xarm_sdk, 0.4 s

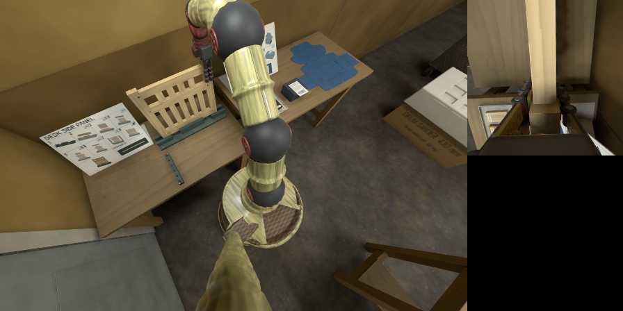R 675 -199 345, 1 1 -100, 99 -11 1, 24. Base. Camera 25 151 956, 30 -25 -92, -63 -77 0
arm.set_servo_cartesian([675.3, -198.6, 345.1, 179.7, -0.4, 83.7])
arm.set_gripper_position(152)
base.move(0.0, 0.0, 0.0)

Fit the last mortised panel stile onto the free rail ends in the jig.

arm.set_servo_cartesian([675.1, -198.3, 345.3, 179.5, -0.8, 83.7])
arm.set_gripper_position(230)
base.move(0.0, 0.1, 0.0)
